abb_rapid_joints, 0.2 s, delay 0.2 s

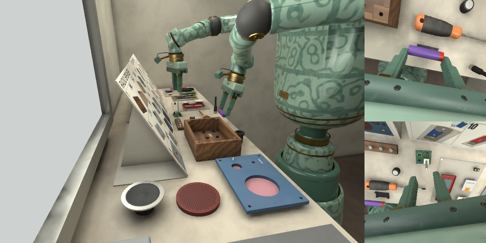R joints 93 39 -99 86 117 -95 51, 534 -226 930, -1 0 -100, 42 -91 -1, 30. L joints 93 -9 -116 101 90 -89 149, 353 -82 862, 31 2 -95, 7 -100 1, 63. Torso joints 337. Base. Camera 611 729 1145, -9 -92 -37, -99 11 -3
T_ROB_R: MoveAbsJ [93.2,38.8,-98.8,86.0,116.7,-94.5,51.5], vmax, fine, tool0;
T_ROB_R: g_MoveTo 30.0;
T_ROB_L: MoveAbsJ [92.5,-9.1,-116.0,101.0,89.8,-89.2,148.9], vmax, fine, tool0;
T_ROB_L: g_MoveTo 62.8;
Set_torso [337.3];
Set_base [0.0,0.0,0.0];

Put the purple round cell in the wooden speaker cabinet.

T_ROB_R: MoveAbsJ [93.3,39.0,-98.8,86.3,116.7,-94.6,51.6], vmax, fine, tool0;
T_ROB_L: MoveAbsJ [98.0,7.1,-112.8,108.8,93.9,-86.8,136.9], vmax, fine, tool0;
T_ROB_L: g_MoveTo 52.9;
Set_base [0.0,-0.1,0.0];
